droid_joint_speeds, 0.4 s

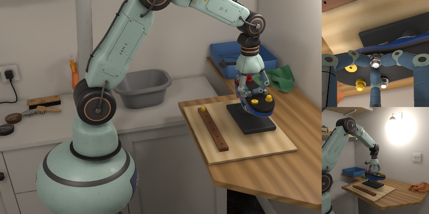R joints -15 22 93 -2 58 -35, 490 132 1050, 1 0 -100, 63 78 0, 20, tips 0 -18 132, 16 9 133, -16 9 133. Torso joints 291. Base. Camera 184 -1139 1690, 0 89 -46, 100 -4 -7

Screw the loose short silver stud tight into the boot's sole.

[0.00, 0.00, 0.00, -0.01, 0.00, -2.18, 0.86, 0.000, 0.000, 0.000, 0.000, 0.000, 0.000, 0.000, 0.000, 0.000, 0.000, 0.000, 0.000, 0.000]
